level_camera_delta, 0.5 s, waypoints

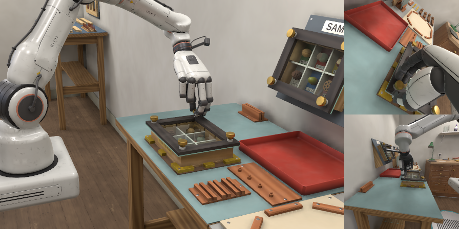R 87 460 1368, -2 100 0, 41 1 -91, 30, tips 22 41 176, 34 93 177, 9 93 178, -14 56 91, -31 56 83. Base. Camera 555, 0 33 94, 100 -1 0

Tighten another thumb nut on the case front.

R499499499501392499501t500499501i500500501m500499500r499501503l501499501 B500500500
